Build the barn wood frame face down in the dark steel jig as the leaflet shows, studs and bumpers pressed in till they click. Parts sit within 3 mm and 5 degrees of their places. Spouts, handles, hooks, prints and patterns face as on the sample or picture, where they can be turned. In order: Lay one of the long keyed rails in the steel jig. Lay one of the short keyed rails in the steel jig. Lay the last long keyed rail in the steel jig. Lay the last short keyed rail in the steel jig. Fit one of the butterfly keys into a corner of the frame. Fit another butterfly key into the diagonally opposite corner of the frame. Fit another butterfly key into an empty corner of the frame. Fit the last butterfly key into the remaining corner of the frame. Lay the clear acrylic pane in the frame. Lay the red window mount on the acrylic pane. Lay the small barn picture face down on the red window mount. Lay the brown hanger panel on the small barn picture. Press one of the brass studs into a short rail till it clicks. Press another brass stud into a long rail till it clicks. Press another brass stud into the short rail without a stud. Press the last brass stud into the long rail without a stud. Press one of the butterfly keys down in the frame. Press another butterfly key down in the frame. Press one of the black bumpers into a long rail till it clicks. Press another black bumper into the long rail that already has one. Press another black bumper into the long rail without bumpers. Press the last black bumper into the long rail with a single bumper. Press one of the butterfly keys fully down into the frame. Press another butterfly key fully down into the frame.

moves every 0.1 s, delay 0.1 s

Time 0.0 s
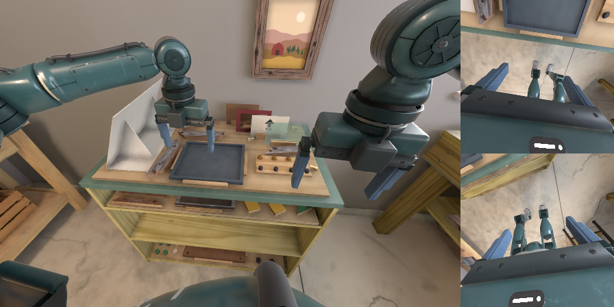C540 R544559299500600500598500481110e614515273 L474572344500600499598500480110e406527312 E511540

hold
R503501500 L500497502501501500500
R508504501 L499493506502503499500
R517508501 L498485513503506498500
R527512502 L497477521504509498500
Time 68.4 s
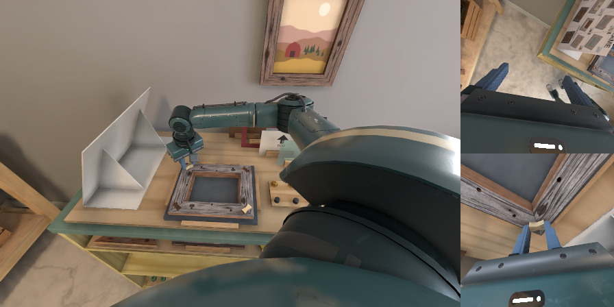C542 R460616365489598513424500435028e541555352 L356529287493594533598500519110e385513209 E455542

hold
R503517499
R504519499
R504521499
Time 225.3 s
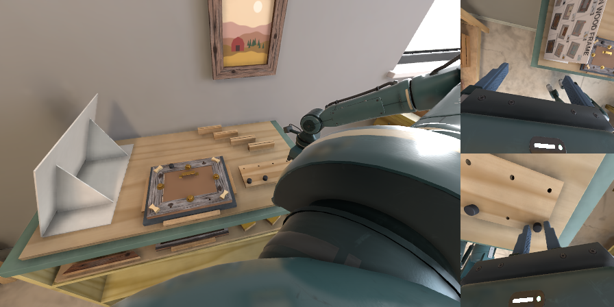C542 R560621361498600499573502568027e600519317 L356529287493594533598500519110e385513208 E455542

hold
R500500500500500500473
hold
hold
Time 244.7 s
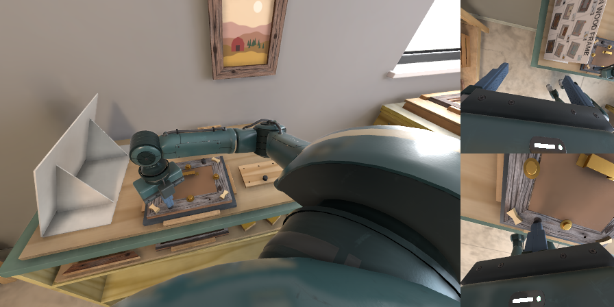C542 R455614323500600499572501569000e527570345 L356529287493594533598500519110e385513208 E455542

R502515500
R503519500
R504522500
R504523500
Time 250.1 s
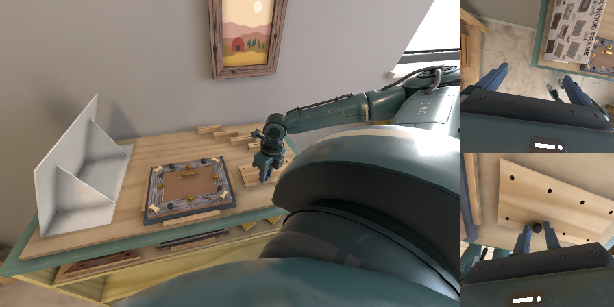C542 R531621354499600499573502568027e594532328 L356529287493594533598500519110e385513208 E455542

hold
hold
hold
hold
R500495500
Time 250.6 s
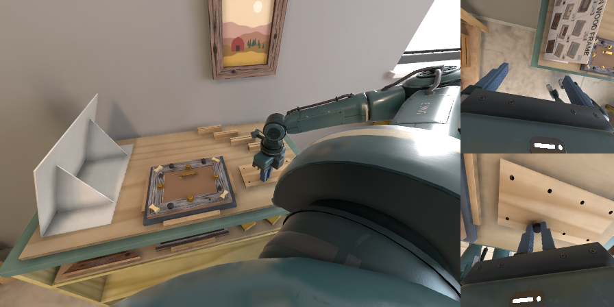C542 R531621354499600499573502568016e594532328 L356529287493594533598500519110e385513208 E455542

R499490499
R493484496
R484481492
R472484486
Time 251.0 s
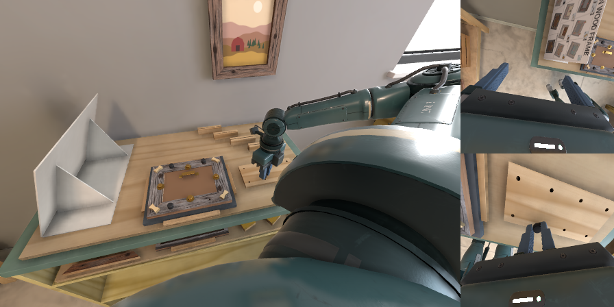C542 R529616353499600499573501568016e595531328 L356529287493594533598500519110e385513208 E455542

R462489481
R458493479
R457494479
R456494479e467533522
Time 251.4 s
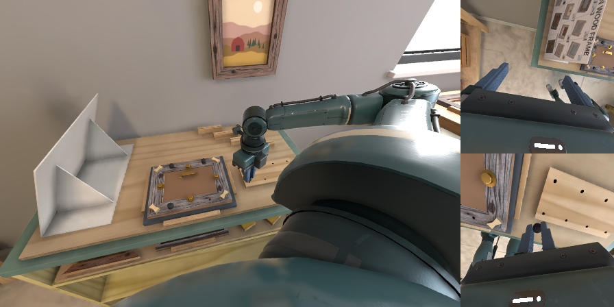C542 R513611344499600499573501568016e589540334 L356529287493594533598500519110e385513208 E455542

R457495479e462529521
R457495479
R459496479
R464498481
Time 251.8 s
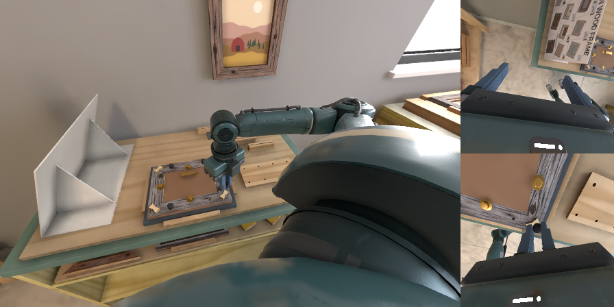C542 R494609335499600499573501569016e572554343 L356530287493594533598500519110e385513208 E455542

R471501485
R483506492
R494508497
R500506499
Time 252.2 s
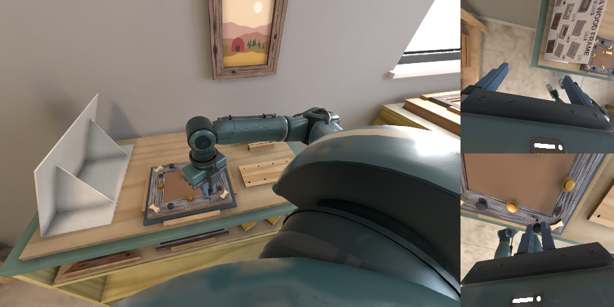C542 R484610330500600499573501569016e558562346 L356530287493594533598500519110e385513208 E455542

hold
hold
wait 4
R500504500
R500507501
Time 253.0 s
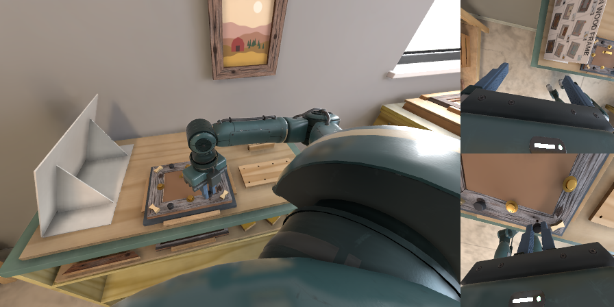C542 R484611330499600499573501569016e558563346 L356530287493594533598500519110e385513208 E455542

R499509501
R499510500500499500500
R500509500
R500507500
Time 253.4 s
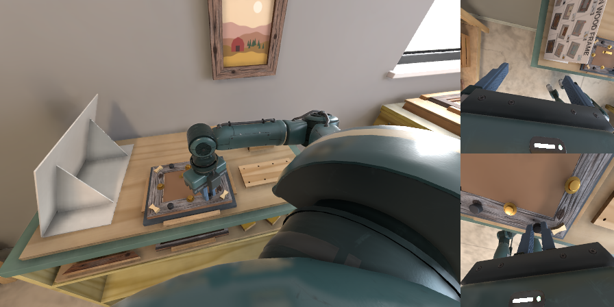C542 R484615330499600499572501569016e558564346 L356530287493594533598500519110e385513208 E455542

R500506500
R500504500
R500502500
hold
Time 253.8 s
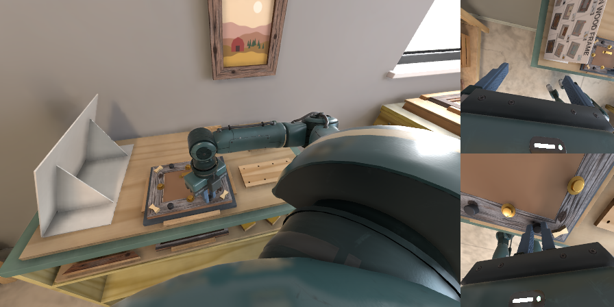C542 R484617330499600499572501569016e558565345 L356530287493594533598500519110e385513208 E455542

hold
R500502500500500500510
R500502500500500500508
hold
hold
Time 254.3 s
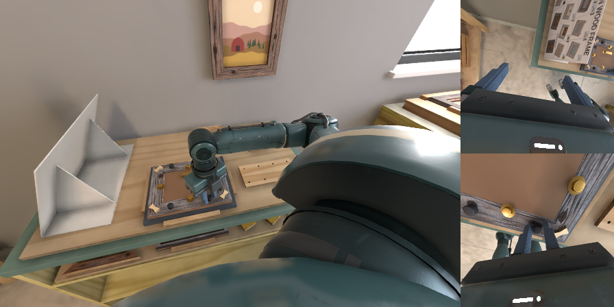C542 R484617330499600499572501569024e558565345 L356530287493594533598500519110e385514208 E455542

R500498500
R500495500
R500492500
R501492500
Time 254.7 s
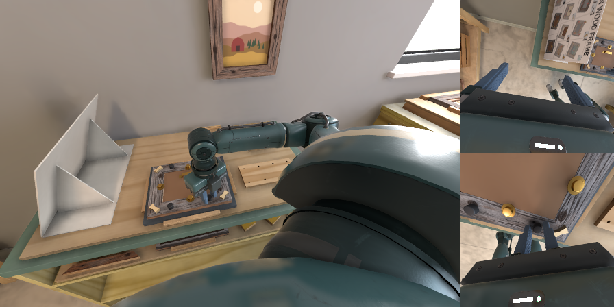C542 R484616330499600499572501569024e558565345 L356530287493594533598500519110e385513208 E455542

R500494500
hold
hold
R500500500500500500476
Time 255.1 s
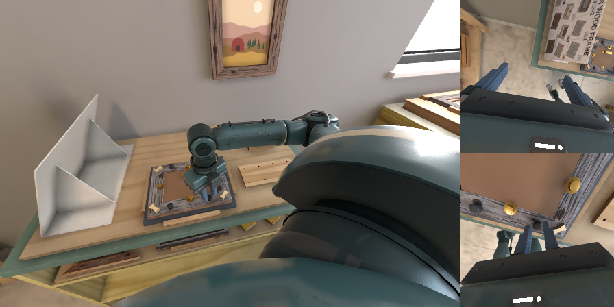C542 R484614330499600499572501569024e558564346 L356530287493594533598500519110e385513208 E455542

hold
hold
hold
hold
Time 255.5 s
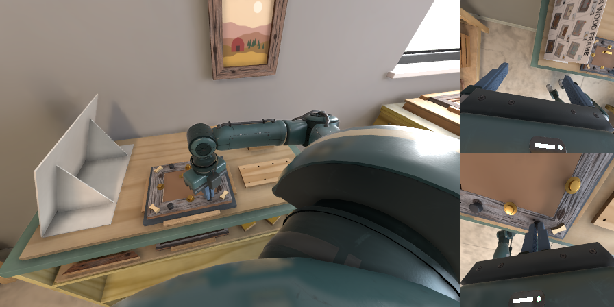C542 R484614330499600499572501569001e558564346 L356530287493594533598500519110e385513208 E455542

hold
R501501500
R501503500
R500506499
R501510499
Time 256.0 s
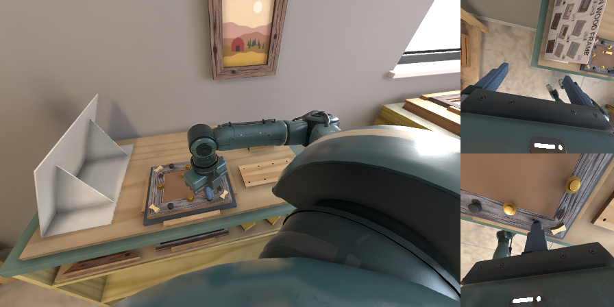C542 R484614330499600499572501569000e558564346 L356530287493594533598500519110e385513208 E455542

R502514499
R502518499
R503521498
R503522498
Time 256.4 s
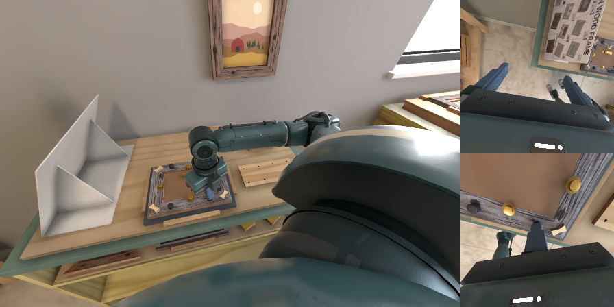C542 R484615330498600500572501569000e559565346 L356530287493594533598500519110e385514209 E455542

hold
hold
hold
R502518499
R502513499
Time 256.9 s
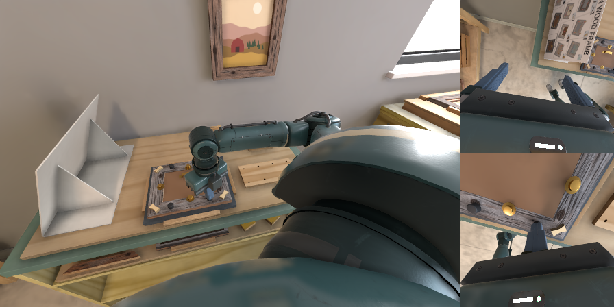C542 R484615331498600501572501569000e559564346 L356530287493594533598500519110e385514209 E455542

R501505500
R500497500
R500493500
R500491500
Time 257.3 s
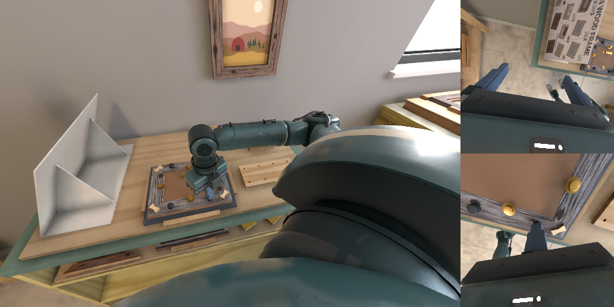C542 R484614330499600499572501569000e559564345 L356530287493594533598500519110e385513208 E455542

R500494500
hold
hold
hold
R504500501500498500516
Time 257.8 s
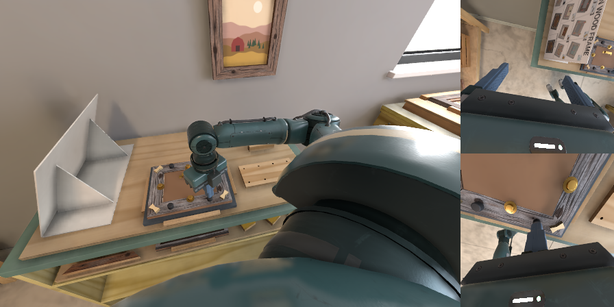C542 R484612330499600499572501569000e558564346 L356530287493594533598500519110e385513208 E455542

R509500503500494500500
R517501506500489500500
R523502507500485500500
R521505506500486500500
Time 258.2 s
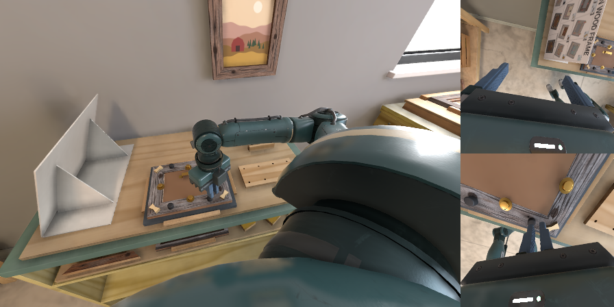C542 R488612331499600499565501576015e563561345 L356530287493594533598500519110e385513208 E455542

R516507505500489500500
R508509503
R502511501
R499512501500500500500
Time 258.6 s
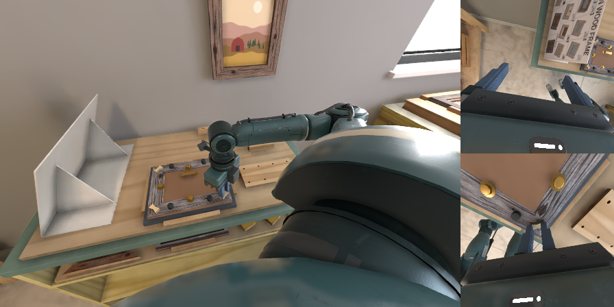C542 R495615333499600499553501585016e571558343 L356530287493594533598500519110e385513208 E455542

R498514501
R498518502
R498521502
R498522502
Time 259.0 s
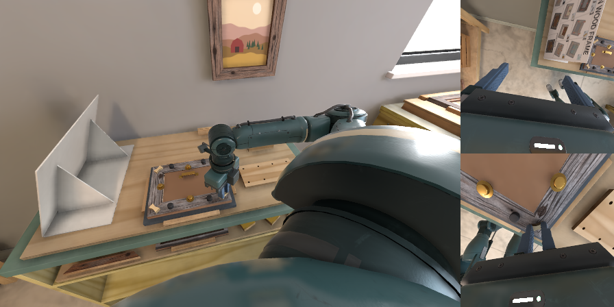C542 R494617335498600500553501585016e570558344 L356530287493594533598500519110e384514209 E455542

hold
hold
R498519502
R498517501
R499513501
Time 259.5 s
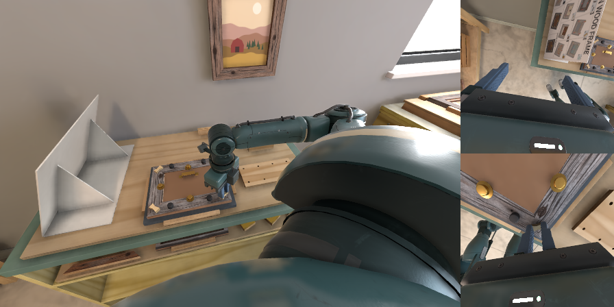C542 R494617335499600500553501585016e570559344 L356530287493594533598500519110e384514209 E455542

R499509501
R499505501
R499501500
R499497500
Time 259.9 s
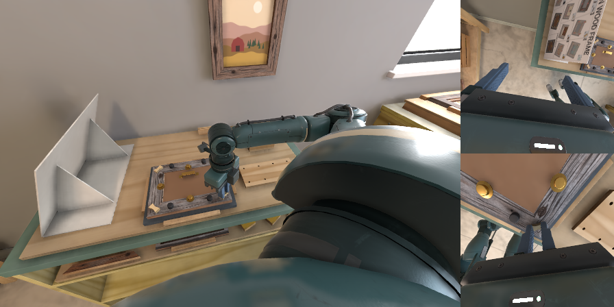C542 R495616334499600499553501585016e570558343 L356529287493594533598500519110e385513208 E455542

R499492500
R500490500
R500492500
R500496501
